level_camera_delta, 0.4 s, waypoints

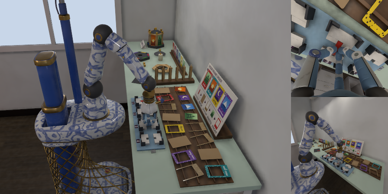R 17 862 1136, 1 100 2, 11 2 -99, 3, tips 0 -16 147, 5 1 147, -7 2 146. Base. Camera 895, 0 52 85, 100 0 0

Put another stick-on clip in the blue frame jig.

R500499500500500500507t500499500i508506500m494506500 B500500500
